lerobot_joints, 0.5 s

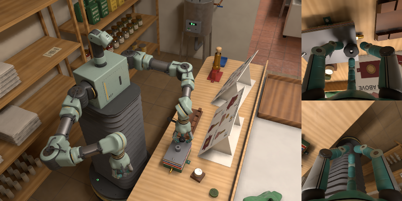R joints 81 64 -72 113 -134 125 -22, 432 -351 181, 0 0 -100, -89 -45 0, 14, tips 0 -15 147, 13 8 147, -13 8 146. L joints 89 17 -98 83 -120 99 158, 537 51 103, 0 0 -100, -52 85 0, 45, tips 0 31 146, 26 -15 146, -27 -16 146. Torso joints 384. Base. Camera 1000 -807 1278, -46 58 -67, 81 58 -5
{"right_j1.pos": 80.7, "right_j2.pos": 64.2, "right_j3.pos": -72.0, "right_j4.pos": 112.7, "right_j5.pos": -133.9, "right_j6.pos": 124.8, "right_j7.pos": -22.4, "right_grip.pos": 10, "right_thumb_x.pos": 0.0, "right_thumb_y.pos": -14.9, "right_thumb_z.pos": 146.6, "right_index_x.pos": 12.5, "right_index_y.pos": 7.5, "right_index_z.pos": 146.5, "right_middle_x.pos": -13.0, "right_middle_y.pos": 7.5, "right_middle_z.pos": 146.1, "left_j1.pos": 88.9, "left_j2.pos": 16.6, "left_j3.pos": -97.6, "left_j4.pos": 83.4, "left_j5.pos": -120.3, "left_j6.pos": 98.5, "left_j7.pos": 158.1, "left_grip.pos": 32, "left_thumb_x.pos": 0.0, "left_thumb_y.pos": 30.5, "left_thumb_z.pos": 146.2, "left_index_x.pos": 26.3, "left_index_y.pos": -15.0, "left_index_z.pos": 146.4, "left_middle_x.pos": -26.7, "left_middle_y.pos": -15.8, "left_middle_z.pos": 146.0, "t1.pos": 384.3, "forward.pos": 0.0, "left.pos": 0.0, "turn_left.pos": 0.0}

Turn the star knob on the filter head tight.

{"right_j1.pos": 80.7, "right_j2.pos": 64.2, "right_j3.pos": -72.1, "right_j4.pos": 112.7, "right_j5.pos": -133.9, "right_j6.pos": 124.8, "right_j7.pos": -22.4, "right_grip.pos": 10, "right_thumb_x.pos": 0.0, "right_thumb_y.pos": -14.4, "right_thumb_z.pos": 146.6, "right_index_x.pos": 12.7, "right_index_y.pos": 7.7, "right_index_z.pos": 146.6, "right_middle_x.pos": -12.7, "right_middle_y.pos": 7.6, "right_middle_z.pos": 146.1, "left_j1.pos": 88.8, "left_j2.pos": 16.6, "left_j3.pos": -97.6, "left_j4.pos": 83.6, "left_j5.pos": -120.4, "left_j6.pos": 98.5, "left_j7.pos": 158.6, "left_grip.pos": 32, "left_thumb_x.pos": 0.0, "left_thumb_y.pos": 30.2, "left_thumb_z.pos": 146.2, "left_index_x.pos": 26.6, "left_index_y.pos": -14.9, "left_index_z.pos": 146.3, "left_middle_x.pos": -26.8, "left_middle_y.pos": -15.9, "left_middle_z.pos": 145.9, "t1.pos": 384.3, "forward.pos": 0.0, "left.pos": 0.2, "turn_left.pos": 0.0}
